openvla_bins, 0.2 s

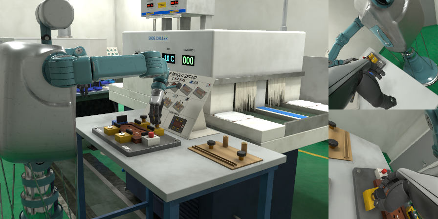R -33 48 1373, -1 97 22, -31 21 -93, 29, tips 15 25 124, 24 69 125, 6 68 125. L -434 -90 1657, -1 97 22, -40 -21 89, 64, tips 15 -7 124, 21 -87 126, 4 -86 125. Base. Camera 442, 1 -97 -23

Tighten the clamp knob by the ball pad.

128 128 128 128 134 128 60 128 129 128 128 130 128 128 128 128 128 128 128 128 128 128 172 128 128 128 128 128 128 128 128 128 128 128 128
